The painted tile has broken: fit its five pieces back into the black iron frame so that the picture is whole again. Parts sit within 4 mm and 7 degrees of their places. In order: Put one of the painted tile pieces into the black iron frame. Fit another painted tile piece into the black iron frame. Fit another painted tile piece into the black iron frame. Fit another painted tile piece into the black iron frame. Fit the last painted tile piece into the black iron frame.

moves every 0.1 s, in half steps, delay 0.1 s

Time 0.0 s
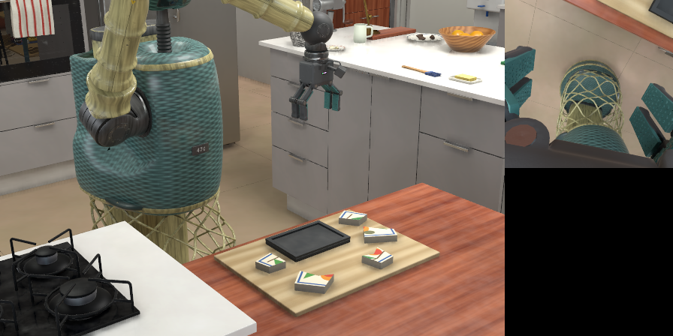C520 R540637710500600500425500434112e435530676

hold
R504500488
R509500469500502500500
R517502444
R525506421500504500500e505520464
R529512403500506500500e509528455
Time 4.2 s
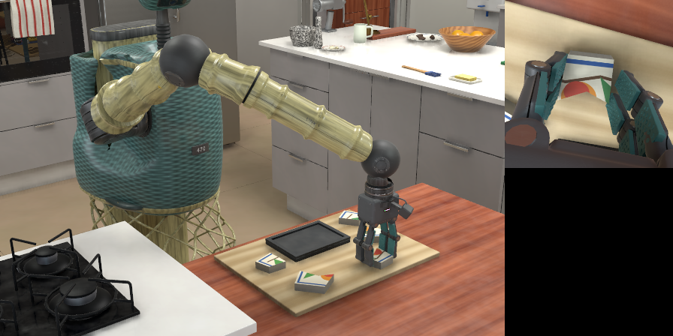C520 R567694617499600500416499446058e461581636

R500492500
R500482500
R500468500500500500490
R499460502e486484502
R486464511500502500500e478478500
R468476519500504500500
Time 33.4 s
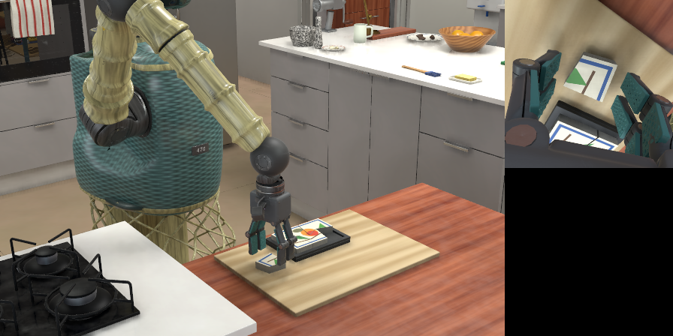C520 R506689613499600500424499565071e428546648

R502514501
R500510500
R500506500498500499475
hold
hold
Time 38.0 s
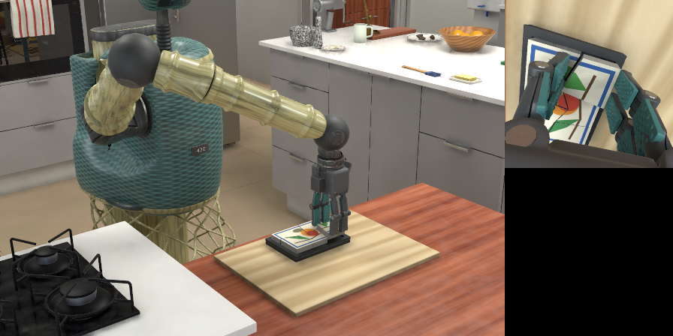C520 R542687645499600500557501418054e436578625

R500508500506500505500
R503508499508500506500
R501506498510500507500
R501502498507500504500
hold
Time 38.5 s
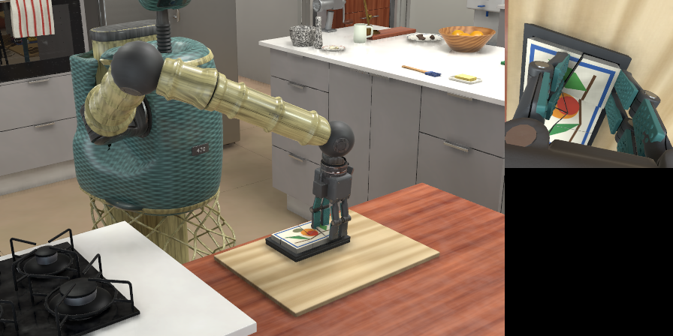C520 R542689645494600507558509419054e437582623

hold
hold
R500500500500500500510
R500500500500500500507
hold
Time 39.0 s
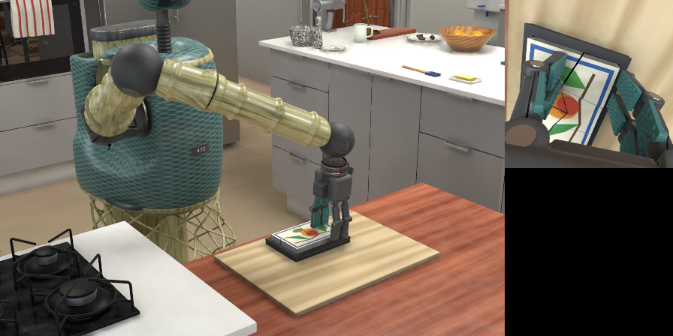C520 R542689645494600508558509419064e437583623

hold
R500498500
R500484500
R499468502500500500530e492488503
R495450511e484478505
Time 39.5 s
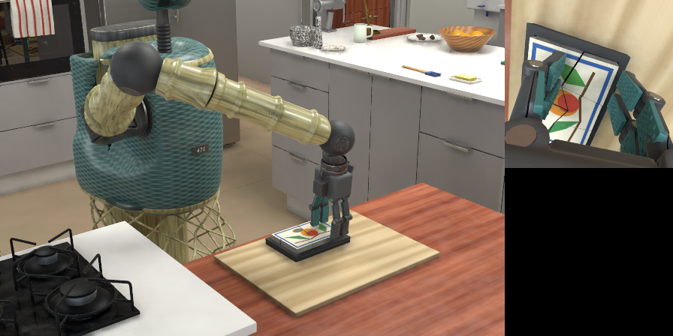C520 R542687645494600508558509419061e437582623

R486436522498500499500e477466511
R472424542496500498500e464450518
R459420558495500497500e457440523
R448428572493500496500e452438527
R443440581493500496500e454442528
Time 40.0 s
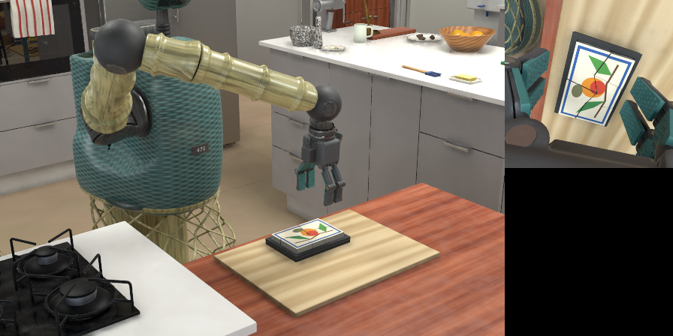C520 R535668655497600504558505419091e428571626

R449460573495500497500
R459478558496500498500
R474492538
R486496520500500500500
R494500508
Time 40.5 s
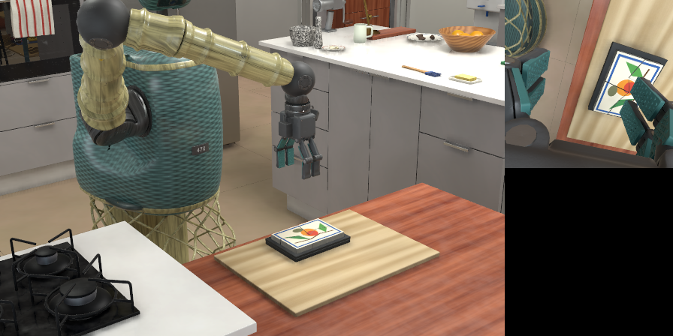C520 R524660671499600500558500418091e419559633

hold
hold
hold
hold
hold
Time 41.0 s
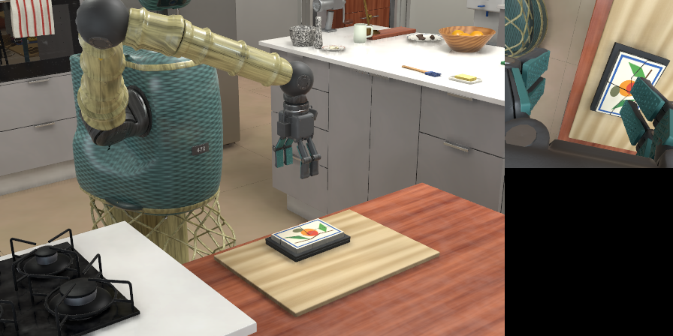C520 R524660671499600500558500418091e419558633

hold
hold
hold
hold
hold
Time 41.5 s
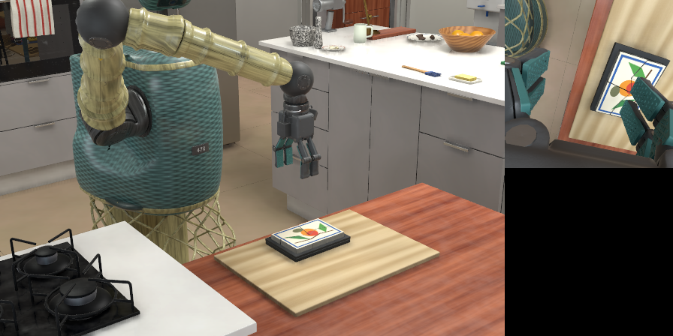C520 R524660671499600500558500418091e419558633

hold
hold
hold
hold
hold
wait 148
done
